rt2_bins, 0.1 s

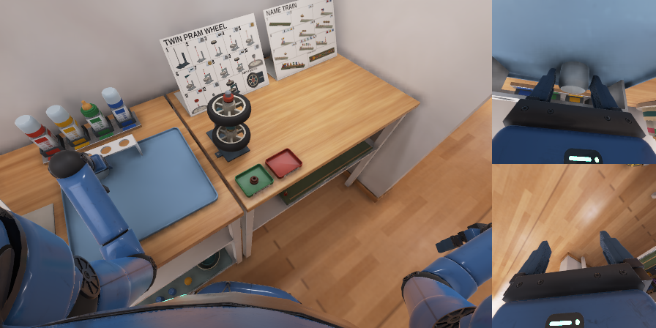R 367 -642 711, 0 0 -100, 0 100 0, 94. L 458 569 810, 43 37 -82, -64 76 0, 66. Base. Head 7 55. Camera 102 9 1447, 57 7 -82, 12 -99 0

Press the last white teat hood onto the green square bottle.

0 128 128 128 128 128 128 0 128 129 128 128 128 128 139 128 128 128 128 128
